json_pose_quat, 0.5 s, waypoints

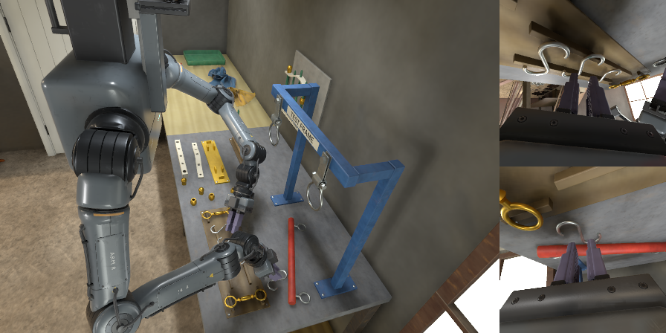R 458 -202 44, 57 6 -82, -10 99 0, 17. L 323 -30 59, -26 -62 -74, 73 -63 28, 17. Base. Camera 238 -751 941, 13 77 -63, 99 -9 9
{"right": {"position": [0.458, -0.202, 0.044], "rotation": [0.299, -0.048, 0.953, 0.016], "gripper": 0.017}, "left": {"position": [0.323, -0.030, 0.059], "rotation": [0.260, 0.866, 0.343, -0.255], "gripper": 0.017}, "base": [0.000, 0.000, 0.000]}

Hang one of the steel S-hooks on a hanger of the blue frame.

{"right": {"position": [0.467, -0.202, 0.019]}}
